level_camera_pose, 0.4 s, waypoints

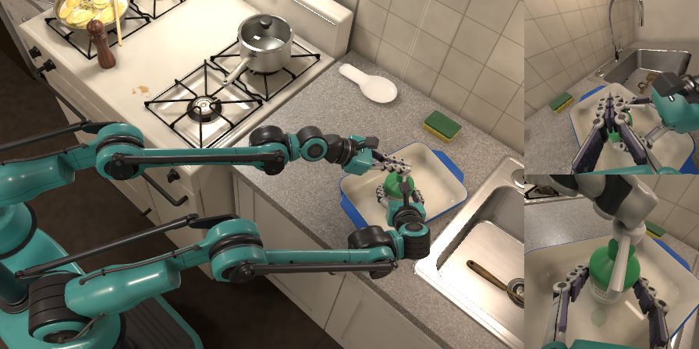R 365 1128 678, 11 54 83, 99 0 -13, 74. L 355 1017 679, 93 37 -1, -1 0 -100, 0. Camera 1192, 0 84 54, 100 0 0
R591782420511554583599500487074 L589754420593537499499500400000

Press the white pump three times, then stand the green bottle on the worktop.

R591782420510554583599500487067 L589753420591541499499500400000
